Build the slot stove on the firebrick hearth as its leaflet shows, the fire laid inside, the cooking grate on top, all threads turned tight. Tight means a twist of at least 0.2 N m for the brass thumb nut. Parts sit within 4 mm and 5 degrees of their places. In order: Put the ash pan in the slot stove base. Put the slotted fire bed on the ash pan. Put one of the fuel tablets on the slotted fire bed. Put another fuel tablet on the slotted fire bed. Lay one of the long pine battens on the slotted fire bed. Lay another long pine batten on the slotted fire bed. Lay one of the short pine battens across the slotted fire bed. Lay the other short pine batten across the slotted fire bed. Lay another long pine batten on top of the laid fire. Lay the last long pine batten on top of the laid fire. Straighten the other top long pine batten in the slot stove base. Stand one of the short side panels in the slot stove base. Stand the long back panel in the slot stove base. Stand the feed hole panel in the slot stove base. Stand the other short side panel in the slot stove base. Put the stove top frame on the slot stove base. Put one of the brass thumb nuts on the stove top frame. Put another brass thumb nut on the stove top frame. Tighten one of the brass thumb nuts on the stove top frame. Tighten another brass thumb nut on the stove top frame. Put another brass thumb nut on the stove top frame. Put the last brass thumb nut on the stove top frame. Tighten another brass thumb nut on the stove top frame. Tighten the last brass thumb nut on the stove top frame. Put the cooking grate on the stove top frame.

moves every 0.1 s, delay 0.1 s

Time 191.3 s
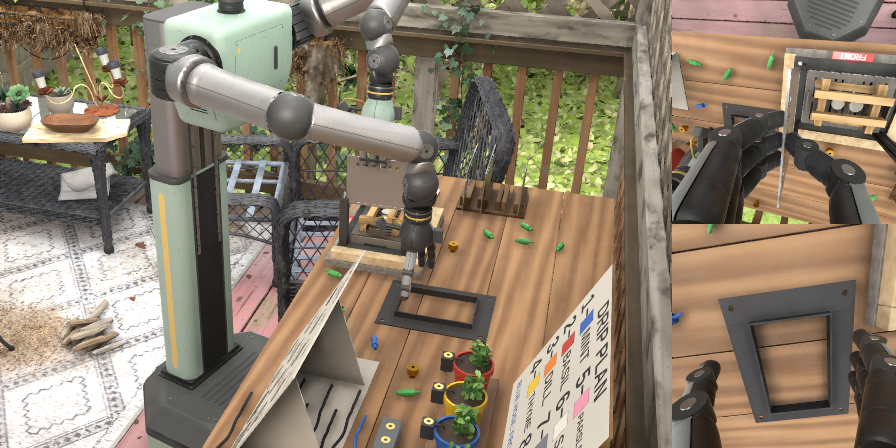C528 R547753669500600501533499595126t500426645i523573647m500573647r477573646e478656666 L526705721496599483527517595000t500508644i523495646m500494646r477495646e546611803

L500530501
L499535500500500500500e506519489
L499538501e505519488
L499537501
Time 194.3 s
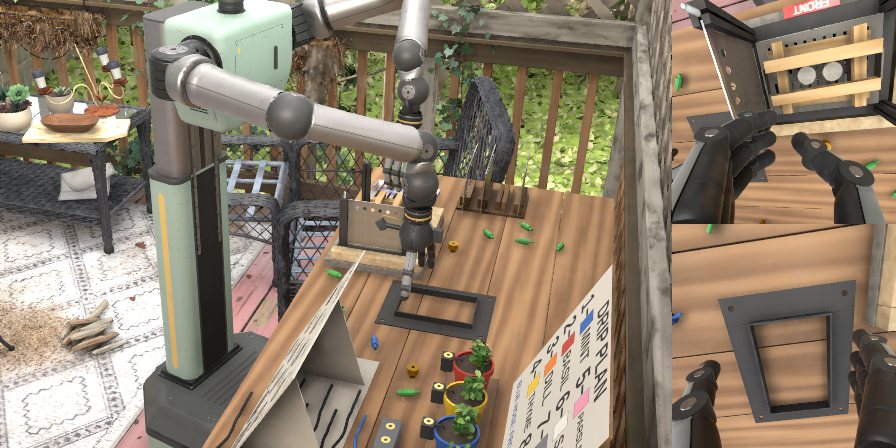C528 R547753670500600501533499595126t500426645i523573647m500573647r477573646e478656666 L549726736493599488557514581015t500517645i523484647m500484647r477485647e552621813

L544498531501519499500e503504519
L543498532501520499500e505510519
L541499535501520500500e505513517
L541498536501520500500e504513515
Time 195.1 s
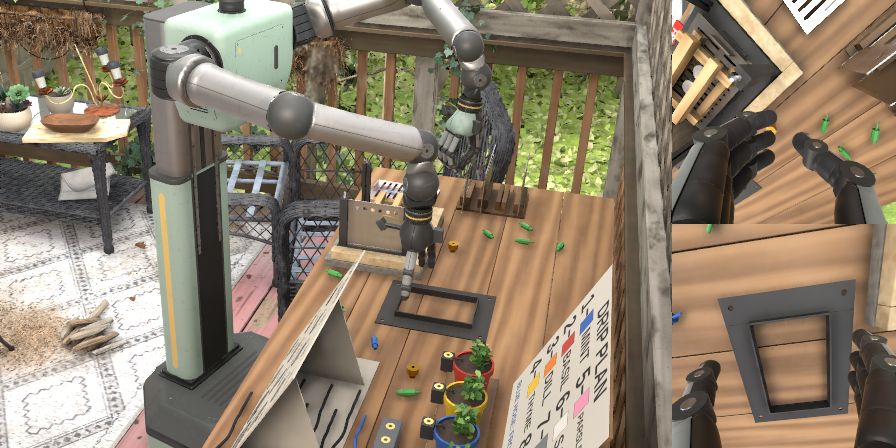C528 R547753670500600501533499595126t500426645i523573647m500573647r477573646e478656666 L584725767487599496592514537016t500518645i523484647m500484647r477484647e554626829

L531499544500520500500
L529498545500520500500
L527498545500520501500
L527498547500520501500
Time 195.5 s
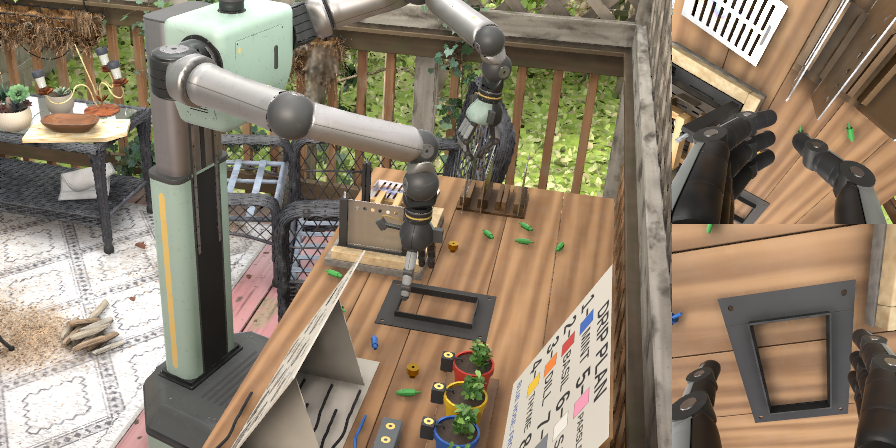C528 R547753670500600501533499595126t500426645i523573647m500573647r477573646e478656666 L596725785485599499598515512016t500518645i523484647m500484647r477484647e554627833

L526498546500519501500e502506496
L525498545500518501500
L523502541500517501500
L519506533500515501500
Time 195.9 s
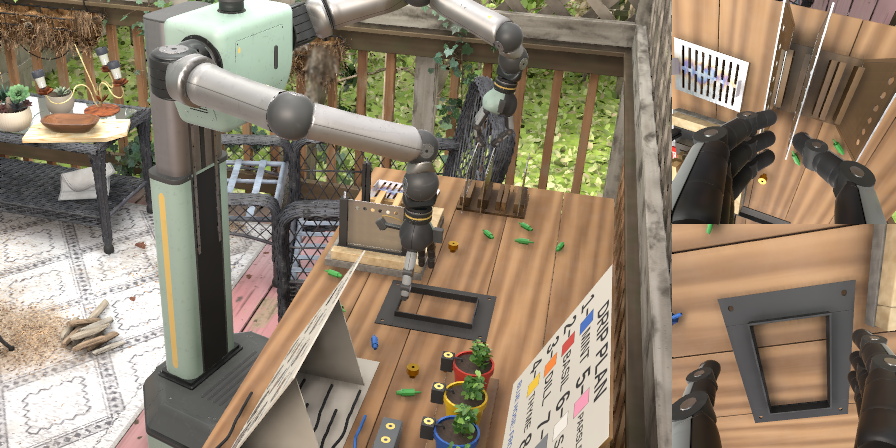C528 R547753670500600501533499595126t500426645i523573647m500573647r477573646e478656666 L609725807482598504597518481016t500518645i523484647m500484647r477484647e555628831

L511511522500510500500
L504514509
L499511503501501500500
hold
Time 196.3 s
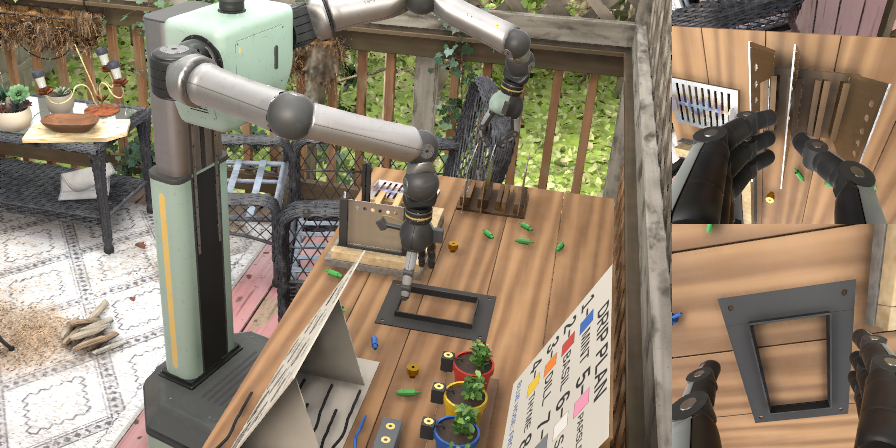C528 R547753670500600501533499595126t500426645i523573647m500573647r477573646e478656666 L613730813482598505594519473016t500518645i523484647m500484647r477484647e556632830

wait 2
L498499500
hold
R498495500e503497504 L498495500e501501497
R498489500e503490504 L498488500e501495497
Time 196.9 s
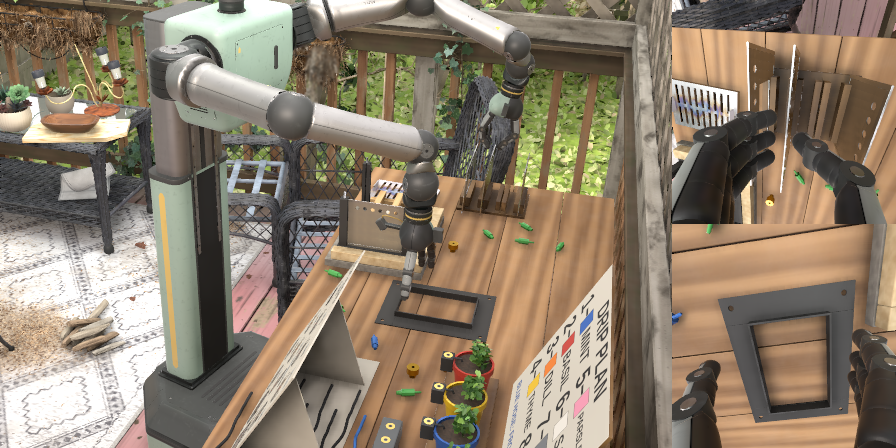C528 R547753670500600501533499595126t500426645i523573647m500573647r477573646e478656666 L613731813482598506594519473016t500518645i523484647m500484647r477484647e556633829

R498482500e503484504 L497482500e501487496
R498478500e503481504 L497478500e501482494
R498474500e502479503 L498473500e501479494
R498473500e502477503 L498472499e501478494
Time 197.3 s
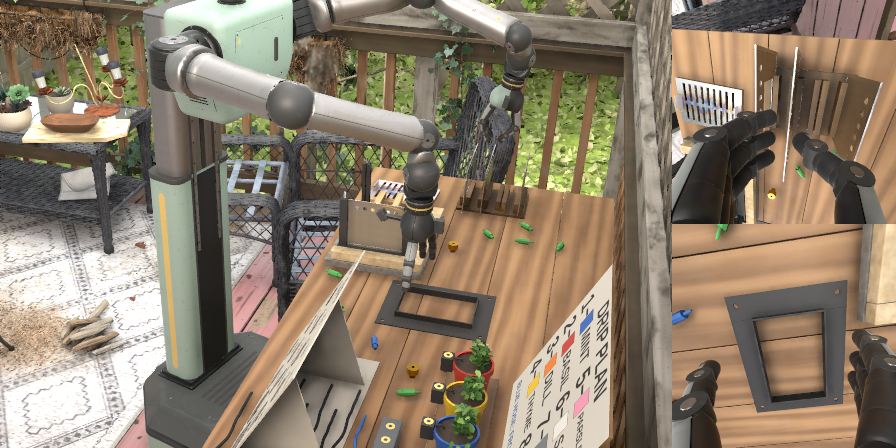C528 R547745670500600501533499595126t500426645i523573647m500573647r477573646e478646666 L613722813482598506594519473016t500518645i523484647m500484647r477484647e556624830

R498475500e503478503 L498474499e501480494
R498476500e503479504 L498476500e501481495
R498477500e503480504 L498477500e501481495
R498478500e503480504 L498477500e501481495
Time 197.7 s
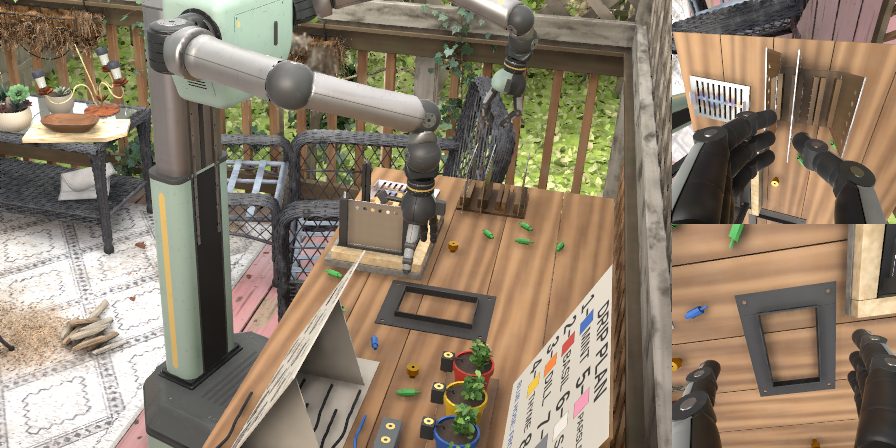C528 R547734670500600501533499595126t500426645i523573647m500573647r477573646e478636666 L613711813482598506594519473016t500518645i523484647m500484647r477484647e556614830

R498477500e503479504 L497476500e501480494
R498477500e503479504 L497476500e501480495
R498476500e503479504 L498476500e501481494
R498476500e503479504 L498476500e501481494
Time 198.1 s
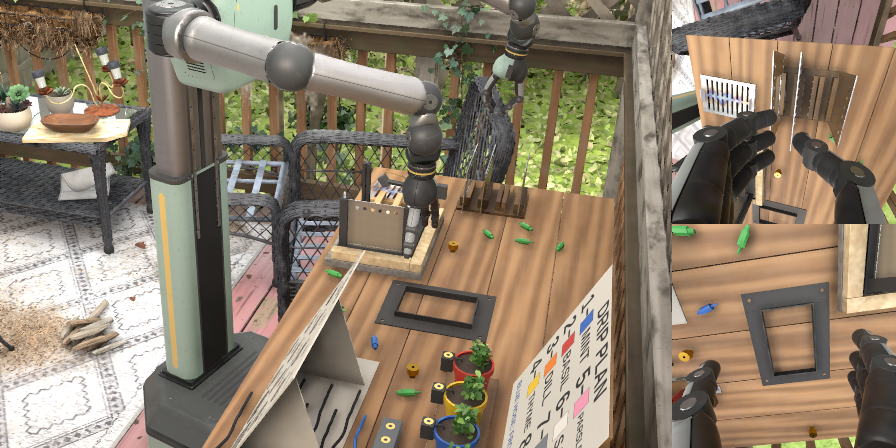C528 R547724670500600501533499595126t500426645i523573647m500573647r477573646e478626666 L613701813482598506594519473016t500518645i523484647m500484647r477484647e556604830

R498478500e503481504 L497478500e501482494
R498480500e503482504 L497479500e501483494
R498482500e503483504 L498481500e501485494
R498486500e503486505 L498486500e502488494
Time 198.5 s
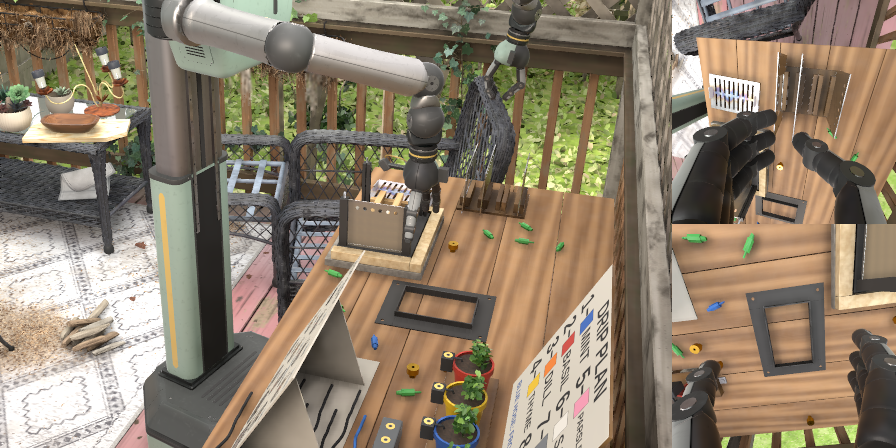C528 R547716670500600501533499595126t500426645i523573647m500573647r477573646e478619666 L613693813482598506594519473016t500518645i523484647m500484647r477484647e556597830

R497491500e504492505 L497492499e502493494
R497497500
hold
L498498500
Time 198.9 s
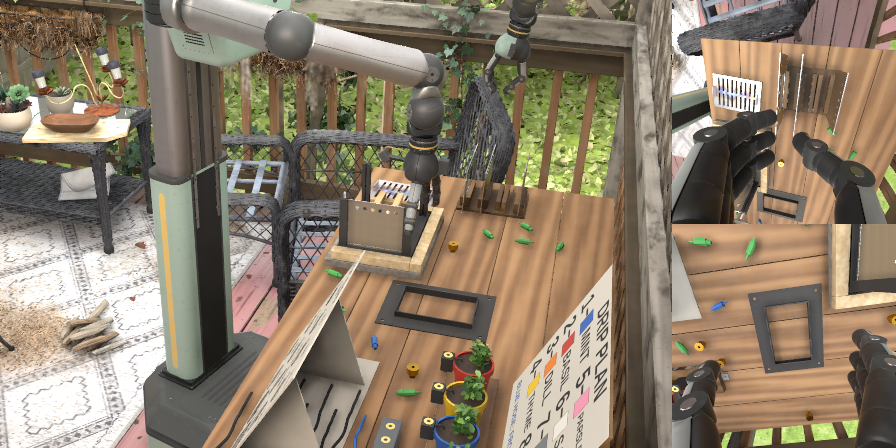C528 R547712670500600501533499595126t500426645i523573647m500573647r477573646e478615666 L613690813482598506594519473016t500518645i523484647m500484647r477484647e557593829

hold
hold
L497512502
R498499500 L498527504e505525495
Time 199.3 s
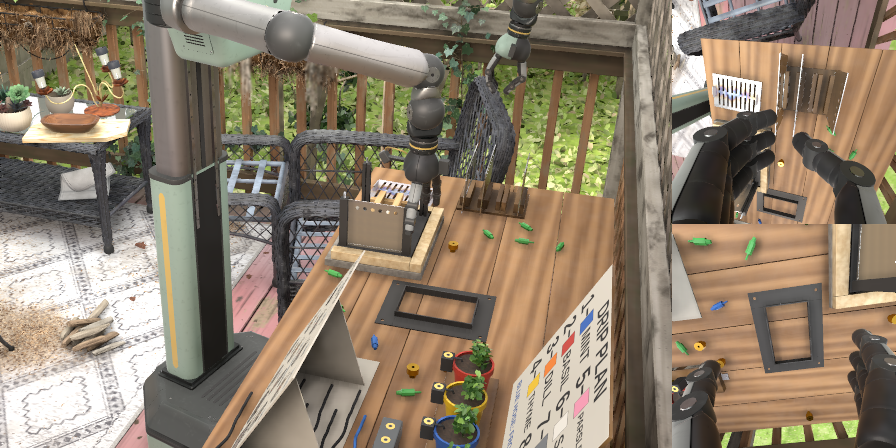C528 R547712670500600501533499595126t500426645i523573647m500573647r477573646e478615666 L613690813482598506594519473016t500518645i523484647m500484647r477484647e557594830

L499540505e506536494
L500546506e506538492
L499548506e504540489
L499547505e500542486
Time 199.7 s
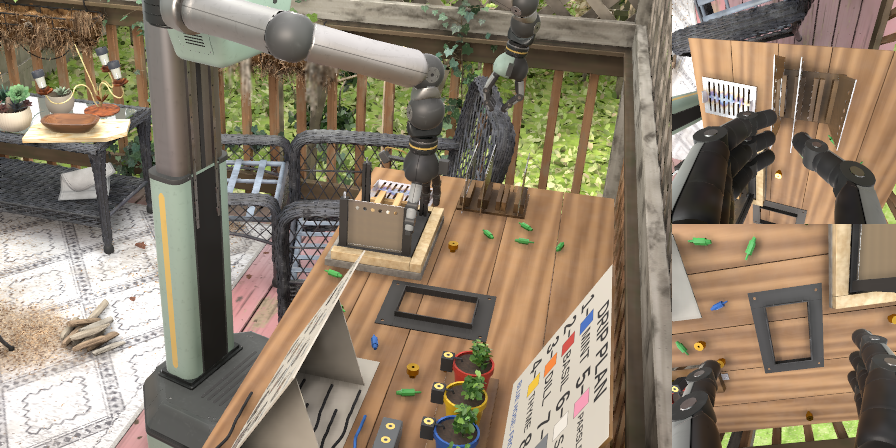C528 R547712670500600501533499595126t500426645i523573647m500573647r477573646e478615666 L613706816481598506594520473016t500518645i523484647m500484647r477484647e558605829

L498543505e499539484
L498534504e498534482
L498525503e497530482
L497518503e497524485
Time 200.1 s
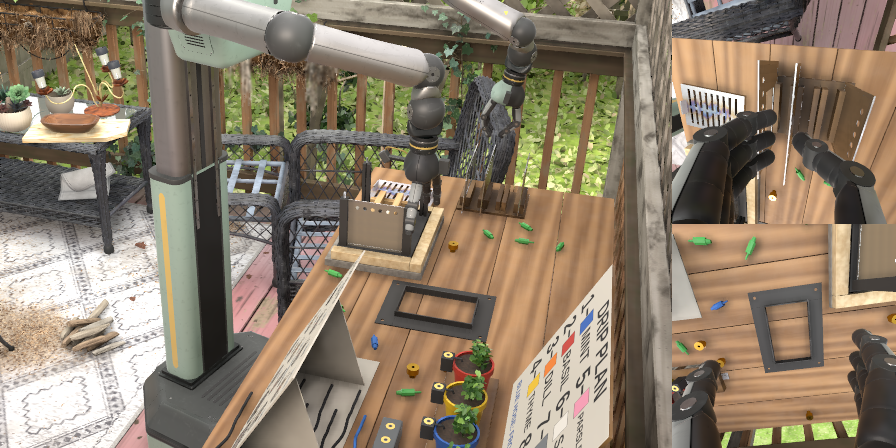C528 R547712670500600501533499595126t500426645i523573647m500573647r477573646e478615666 L614726818481598506594520472016t500518645i523484647m500484647r477484647e558624822

L498509501e498514489
Le499506493
hold
hold
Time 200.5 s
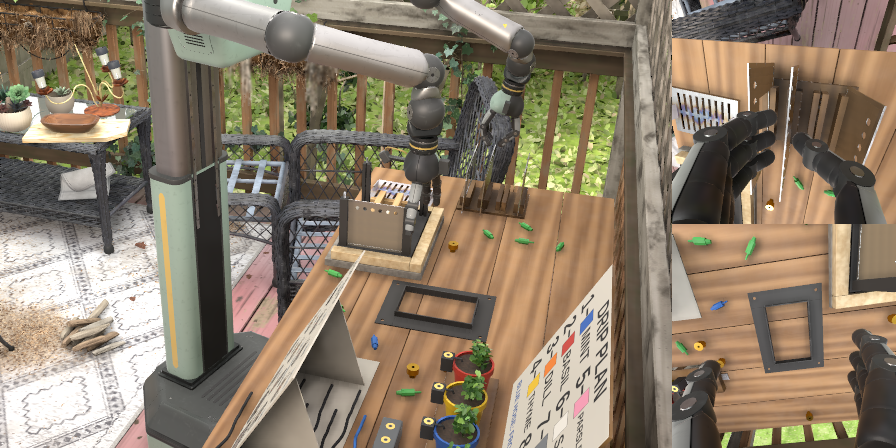C528 R547712670500600501533499595126t500426645i523573647m500573647r477573646e478615666 L614730819482598506594519472016t500518645i523484647m500484647r477484647e558626821

hold
hold
L495497500
L494496500
hold
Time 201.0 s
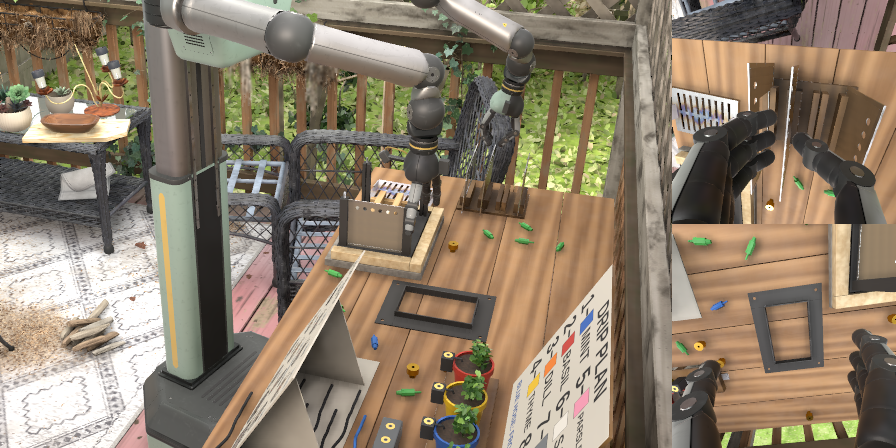C528 R547712670500600501533499595126t500426645i523573647m500573647r477573646e478615666 L614730818482598506594519472016t500518645i523484647m500484647r477484647e558626822

hold
hold
L492507487
L488515477
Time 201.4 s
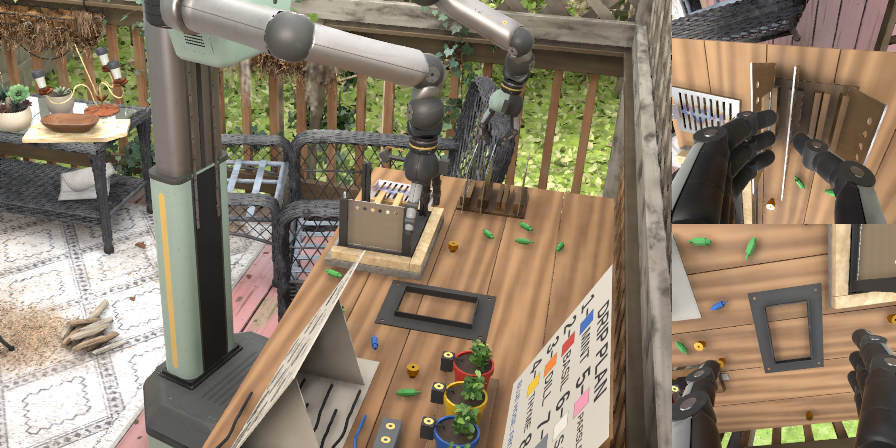C528 R547712670500600501533499595126t500426645i523573647m500573647r477573646e478615666 L614730818482598506594519473016t500518645i523484647m500484647r477484647e558625822

L489520478
L492521485t500497500i500502500m500503500r500502500
L494518493499500500500t500494500i500505500m500506500r500505500e494523481
L496513498i500505500r500505500e494520484
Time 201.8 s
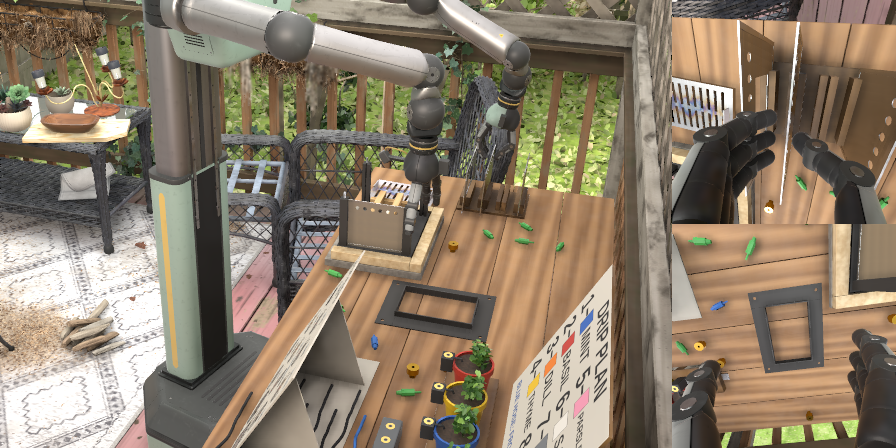C528 R547712669500600501533499595126t500426645i523573647m500573647r477573646e478615666 L611739810481598506594519472014t500517645i523485647m500485647r477485647e556633816

L497506500t500494500i500505500m500506500r500505500e496512489
L497501500500500499500t500494500i500505500m500506500r500505500e497506494
Lt500494500i500505500m500506500r500505500e498504496
Lt500495500i500505500r500505500
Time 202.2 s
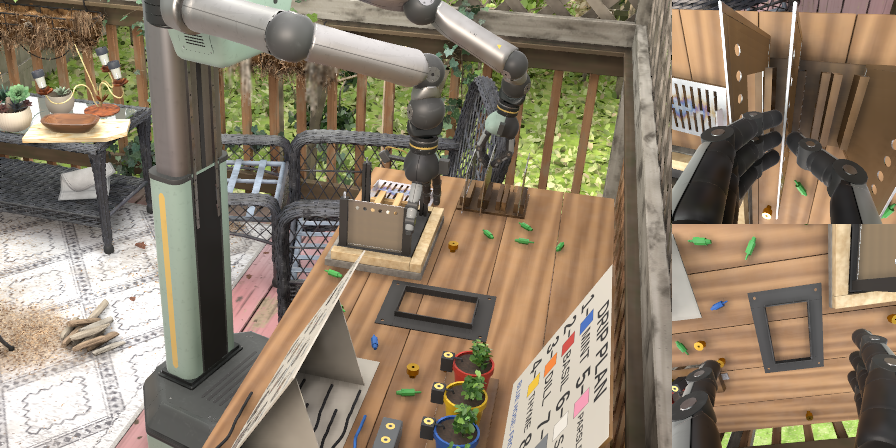C528 R547712670500600501533499595126t500426645i523573647m500573647r477573646e478615666 L611742810482598505594519472001t500510645i523491647m500492647r477491647e555635814

Lt500494497i500503499m500504498r500503499
Lt500482490i500508496m500510495r500508496
Lt500472481i500514492m500516491r500514492
Lt500470480i500515492m500518491r500516492
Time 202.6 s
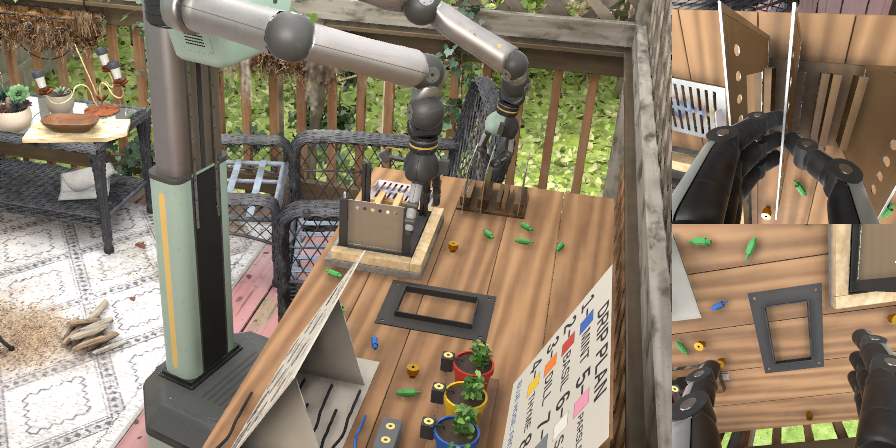C528 R547712670500600501533499595126t500426645i523573647m500573647r477573646e478615666 L611743810482598505594519472000t500508645i523493647m500493647r477493647e555635814

Li500516492m500518491r500516492
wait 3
L496496501
hold
L496496500
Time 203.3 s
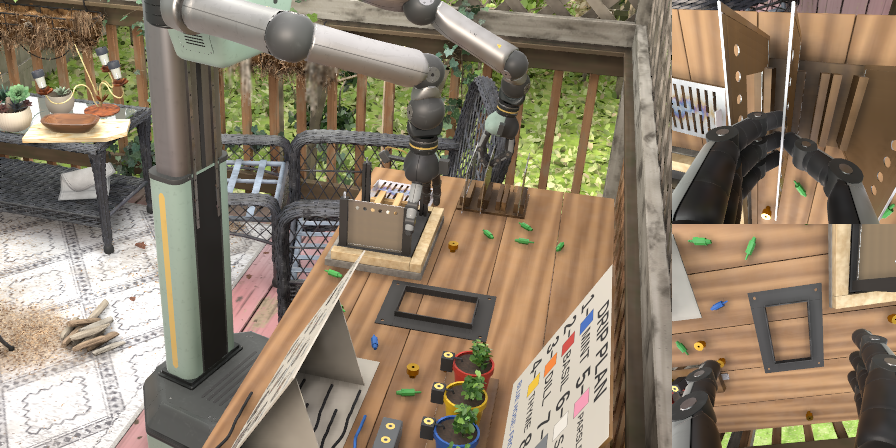C528 R547712670500600501533499595126t500426645i523573647m500573647r477573646e478615666 L611742810482598505594519472000t500507644i523493646m500493647r477493646e555635815

hold
hold
hold
L496482500
